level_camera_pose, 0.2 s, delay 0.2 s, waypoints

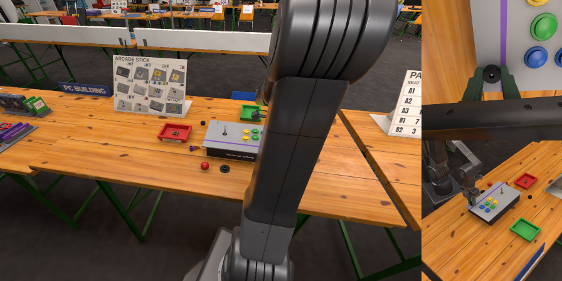R 239 494 504, 0 100 0, 13 0 99, 24. Base. Camera 569, 0 67 74, 100 0 0
R560624376500600500513500599024 B500500500

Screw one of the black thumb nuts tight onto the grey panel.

R560623376500600500581500558015
